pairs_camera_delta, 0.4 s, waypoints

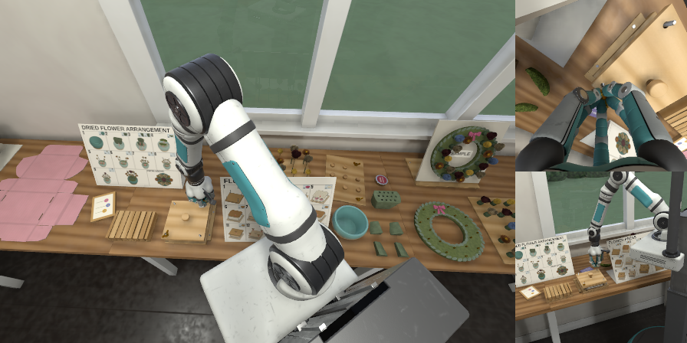R -221 116 939, 0 57 82, -97 -19 14, 8, tips 0 -9 147, 15 -4 146, 9 13 146, -5 9 148, -10 -2 147. Base. Camera 942, 0 -58 -82

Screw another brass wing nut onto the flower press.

position x=+2 y=+13 z=+18 rotation rx=+0.0 ry=+0.1 rz=+0.0 grip=-8 thumb thumb_x=+0 thumb_y=+9 thumb_z=-5 index index_x=-8 index_y=+4 index_z=-5 middle middle_x=-5 middle_y=-8 middle_z=-4 ring ring_x=+6 ring_y=-11 ring_z=-7 little little_x=+12 little_y=+2 little_z=-6 | base forward=+0 left=+0 turn_left=+0.0
